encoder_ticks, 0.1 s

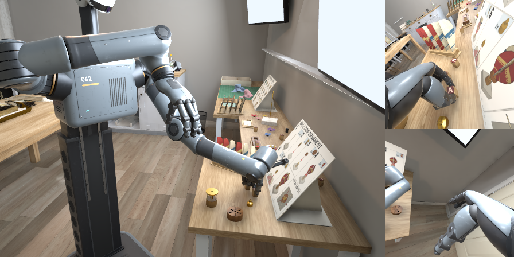R joints 96 47 -66 104 -111 89 -103, 504 38 383, 0 0 -100, 100 0 0, 96, tips 17 -13 122, 29 106 123, 6 107 125, -18 107 121. L joints 42 2 28 43 -37 -108 148, 549 405 33, 10 12 -99, 92 -39 5, 5, tips 15 -31 123, 25 -61 125, 6 -44 71, -13 -40 63. Torso joints 686. Base. Camera 1040 -440 632, -67 66 -34, 69 72 2
3136,2577,1292,3226,788,3063,872,96,17,-13,122,29,106,123,6,107,125,-18,107,121,2530,2074,2364,2542,1625,823,3731,5,15,-31,123,25,-61,125,6,-44,71,-13,-40,63,686,0,0,2048

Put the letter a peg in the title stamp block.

3135,2577,1292,3226,788,3063,872,96,17,-13,122,29,106,124,6,107,125,-18,107,121,2528,2071,2363,2563,1621,808,3720,0,18,-42,120,24,-49,121,6,-44,68,-13,-40,60,686,0,0,2048
